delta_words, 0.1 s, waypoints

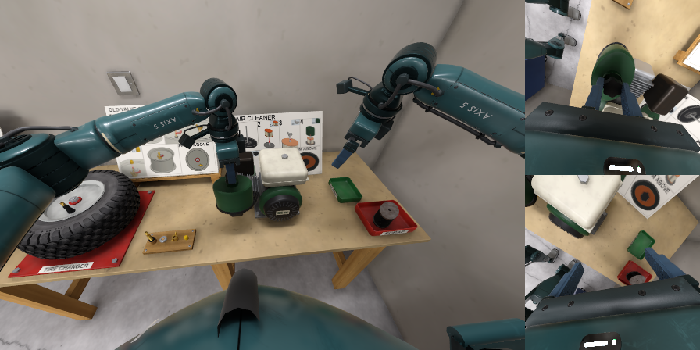R 223 260 396, -8 94 32, 56 -22 80, 110. L -89 327 366, 0 100 1, -26 -1 96, 31. Base. Head -5 42. Camera 590, 0 67 74, 100 0 0

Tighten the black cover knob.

R left 1 L right 0 tipaway 0 close 30 B500500500 E498497
